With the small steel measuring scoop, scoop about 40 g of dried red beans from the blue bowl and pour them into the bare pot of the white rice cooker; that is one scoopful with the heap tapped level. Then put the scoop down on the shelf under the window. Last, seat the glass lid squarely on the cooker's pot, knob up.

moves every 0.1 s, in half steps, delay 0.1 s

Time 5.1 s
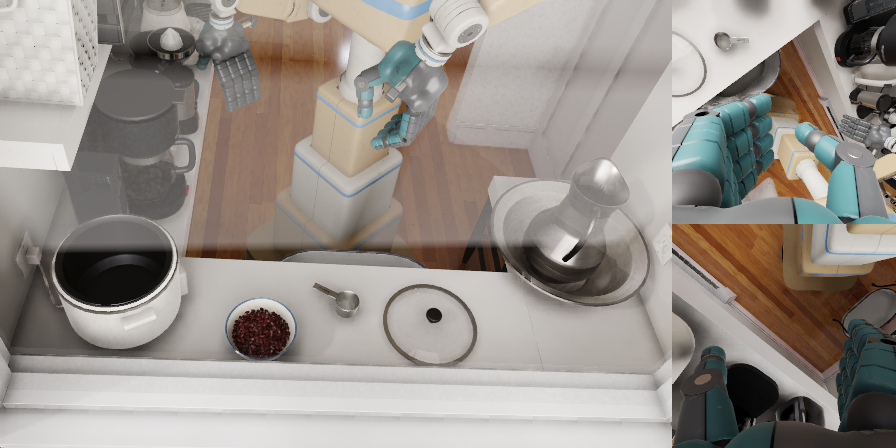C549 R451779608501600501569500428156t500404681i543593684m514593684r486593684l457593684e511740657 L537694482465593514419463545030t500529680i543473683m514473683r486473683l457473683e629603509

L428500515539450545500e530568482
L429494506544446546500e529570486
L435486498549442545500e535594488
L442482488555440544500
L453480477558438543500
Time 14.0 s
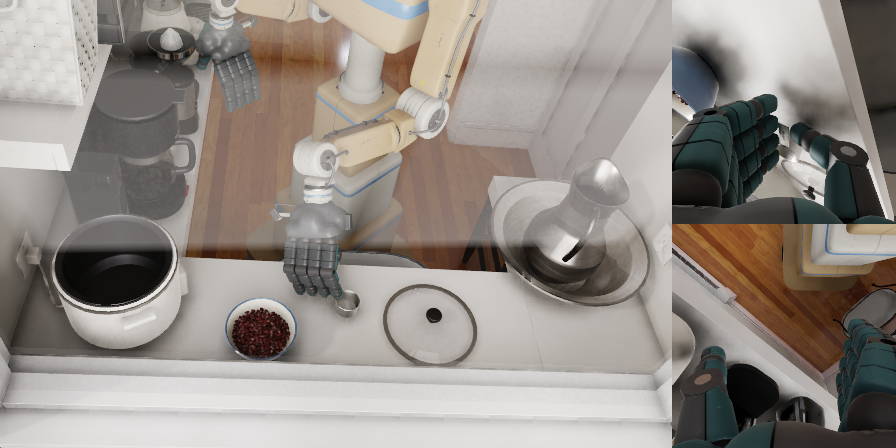C549 R451780608501600501569500428156t500404681i543593684m514593684r486593684l457593684e512740657 L521779445513579440547549574014t500521680i543482683m514482683r486482683l457482683e575735540

L500496503496498502500t500501500i500505500m500499500r500505500l500505500
L502496504492498504500i500505500r500499500l500505500
L501496506485500507500i500505500r500499500l500505500
L501494506479500512500i500506500l500506500
L501494506475500514500
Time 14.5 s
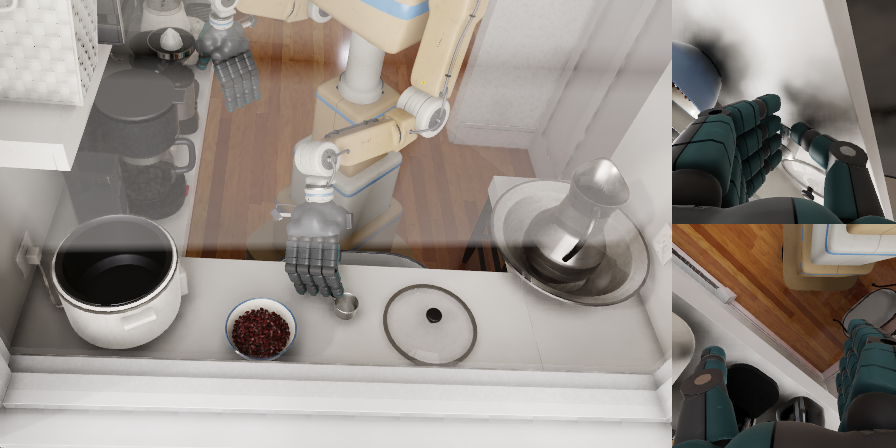C549 R451780608501600501569500428156t500404681i543593684m514593684r486593684l457593684e512740657 L521779445511575435545554571011t500522681i543486684m514485684r486485684l457486684e576736543

L502494504472500515500
L502496504474500513500i500506500l500506500
L502496504478502511500
L499496504483502507500
L500496503489500505500t500495498i500502499m500502499r500502499l500502499
